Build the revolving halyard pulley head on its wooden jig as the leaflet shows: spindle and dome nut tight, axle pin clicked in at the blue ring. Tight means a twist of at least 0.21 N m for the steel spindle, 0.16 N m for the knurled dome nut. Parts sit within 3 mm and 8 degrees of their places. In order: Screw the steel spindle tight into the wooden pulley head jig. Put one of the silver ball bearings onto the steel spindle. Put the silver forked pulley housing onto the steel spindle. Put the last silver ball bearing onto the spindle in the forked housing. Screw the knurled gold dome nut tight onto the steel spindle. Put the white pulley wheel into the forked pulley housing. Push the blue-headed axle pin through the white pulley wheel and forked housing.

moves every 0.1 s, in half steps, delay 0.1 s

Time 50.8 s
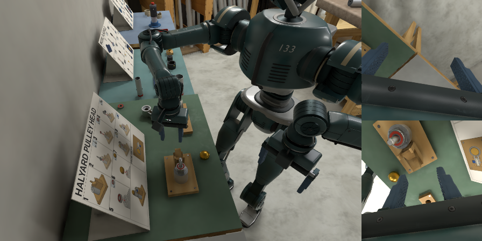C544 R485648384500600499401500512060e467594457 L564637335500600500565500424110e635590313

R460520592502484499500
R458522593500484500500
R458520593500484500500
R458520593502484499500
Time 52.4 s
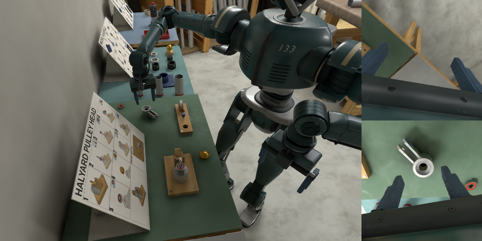C544 R453667457500600500405500468065e482595524 L564637335500600500565500424110e635590313

hold
R501500497500500500500
hold
hold
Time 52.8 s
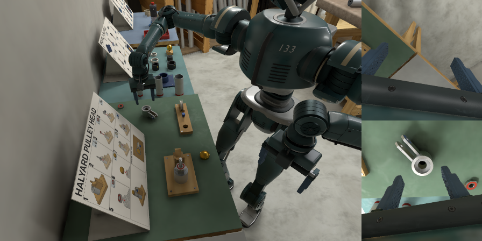C544 R453667457500600500405500468065e482595524 L564637335500600500565500424110e635590313

R498518501
R497538499500502500500
R497550499
R500552500e489504487
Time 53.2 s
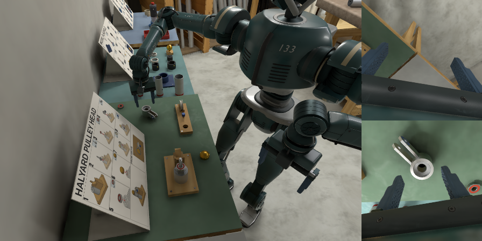C544 R452674457500600500405500469065e481596522 L564637335500600500565500424110e635590313

R500546500
R499536498
R500522500
R501508502
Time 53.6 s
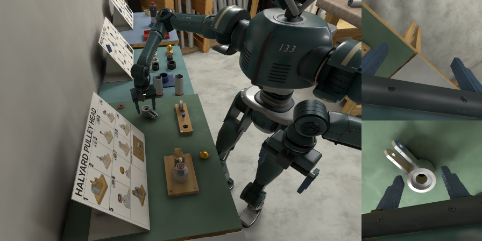C544 R452682457500600500405500469065e480597520 L564637335500600500565500424110e635590313

hold
hold
R500500500500500500460
R500500500500500500460
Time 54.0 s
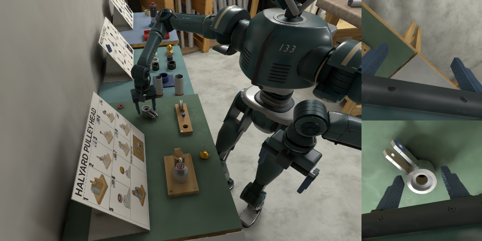C544 R452682457500600500405500469064e480597520 L564637335500600500565500424110e635590313

R500500500500500500460
R500500500500500500460
R500500500500500500460
R500500500500500500490
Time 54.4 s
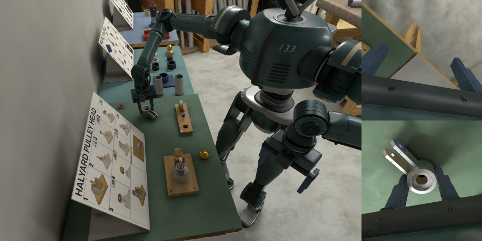C544 R452682457500600500405500469045e480597520 L564637335500600500565500424110e635590313

R500496500500500500490
R500478500500500500490
R501456496500498500500
R509440476500484500500
R520432453500466500500
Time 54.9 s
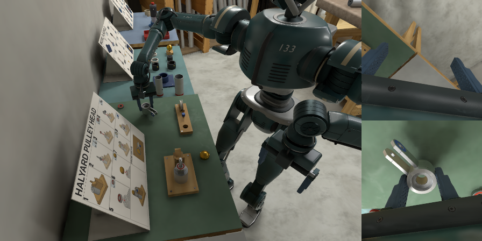C544 R454673454500600500408500461045e480596521 L564637335500600500565500424110e635590313

R531440430500446500500
R537452413500434500500
R541458405500430500500
R543460405499430498500
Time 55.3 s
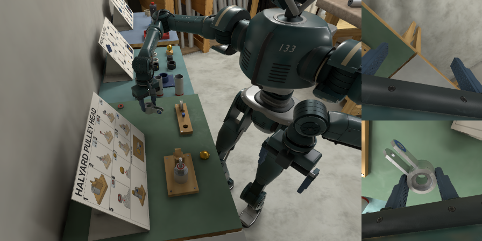C544 R462662435500600500437500422045e474596511 L564637335500600500565500424110e635590313

R543458405499430498500e464490420
R541458405500430500500
R541458405500430500500
R541460405499430498500
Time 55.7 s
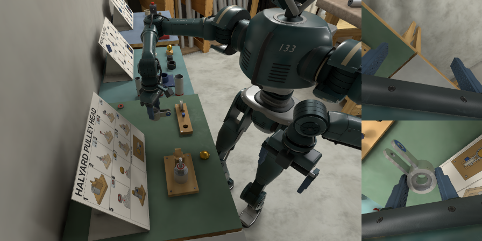C544 R470654417500600500480500402045e467594492 L564637335500600500565500424110e635590313

R541458405499430498500
R543458405500428500500
R543462405498428501500
R542466403497428499500
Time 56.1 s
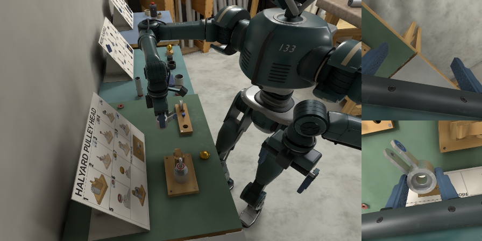C544 R479646396500600500533500406045e465592470 L564637335500600500565500424110e635590313

R542474403499428498500
R544484400500428500500
R545498399498428501500e532494396
R545506404498432501500e538496402
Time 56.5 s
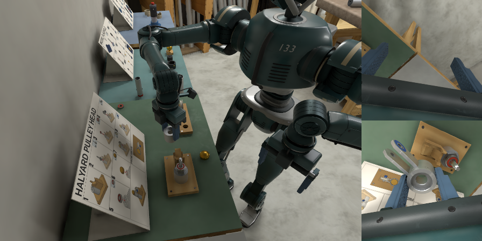C544 R489642375500600500577500436045e470590447 L564637335500600500565500424110e635589313

R534508422498446501500e534500427
R522506448498462501500
R510502473500480500500
R502500493500494500500
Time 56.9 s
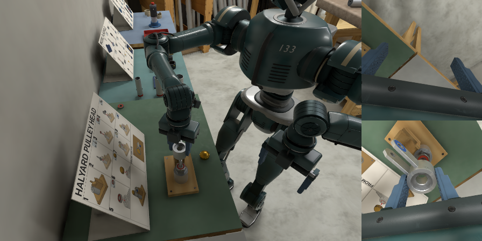C544 R495643362500600500593500463045e476590435 L564637335500600500565500424110e635590313

hold
hold
hold
hold
R500516500
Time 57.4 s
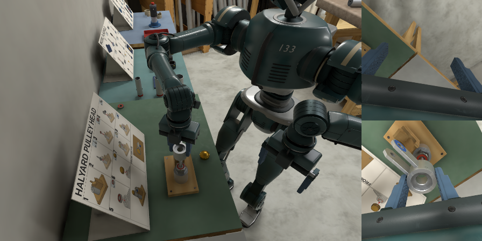C544 R495643362500600500593500463045e476590435 L564637335500600500565500424110e635590313

R500532500
R502546499500498500500
R502550499
R500542500
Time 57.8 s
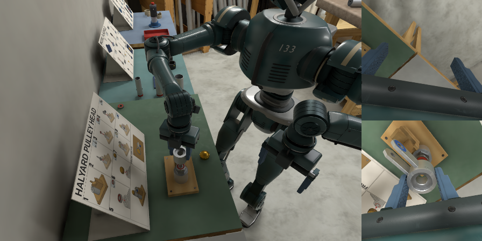C544 R495653362500600500593500464045e476595435 L564637335500600500565500424110e635590313

R500530500
R500524500
R500524500
R500518500
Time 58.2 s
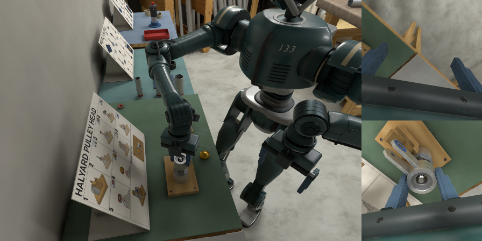C544 R495659362500600500593500464045e476598434 L564637335500600500565500424110e635590313

R501514502
R500508500
hold
hold
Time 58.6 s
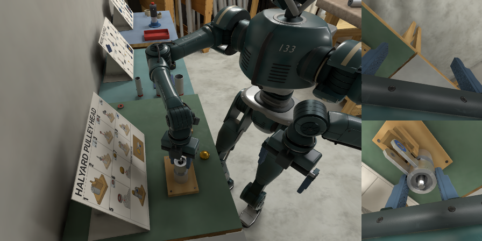C544 R495661362500600500593500464045e476599435 L564637335500600500565500424110e635590313

R500502500500500500514
R500502500500500500509
hold
hold
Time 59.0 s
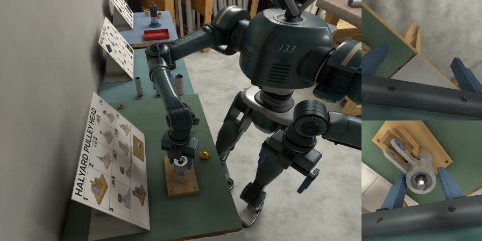C544 R495661362500600500593500464054e476599435 L564637335500600500565500424110e635590313

R500490500
R500470500
R494448506500504500500
R483430523500506500500
